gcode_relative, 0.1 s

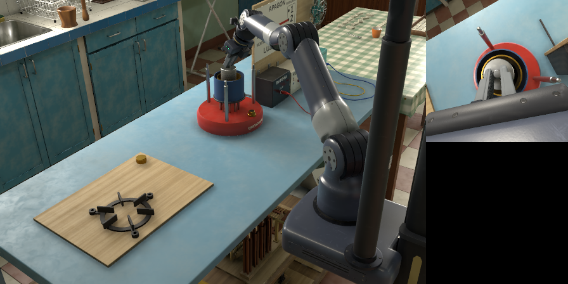R 709 -377 251, 53 -10 -84, -19 -98 0, 15. Base. Camera -332 1063 970, 53 -67 -51, -80 -60 -4

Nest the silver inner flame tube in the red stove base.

G91 G1 X-0.2 Y0.0 Z-7.4 A0.0 B0.0 C0.0 S0.1
